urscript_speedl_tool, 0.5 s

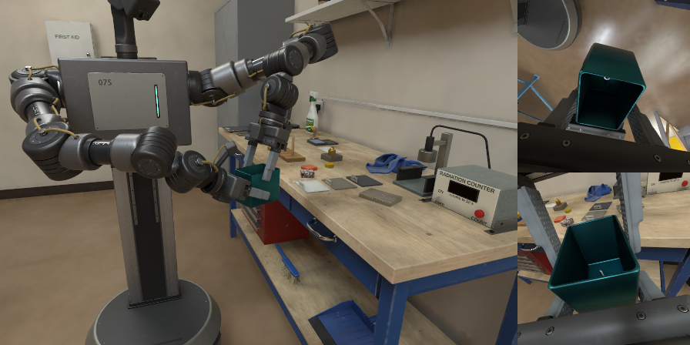R -8 289 757, 68 42 59, 65 0 -76, 70. L -4 239 760, -27 93 -23, 65 0 -76, 70. Camera 370, 0 30 95, 100 -1 0

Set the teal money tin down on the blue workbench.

speedl(in_tool([0.001, 0.001, -0.003, -0.01, 0.00, -0.01]), a=5) # right
rq_move(0) # right
speedl(in_tool([0.002, -0.001, -0.002, 0.00, 0.00, 0.00]), a=5) # left
rq_move(122) # left
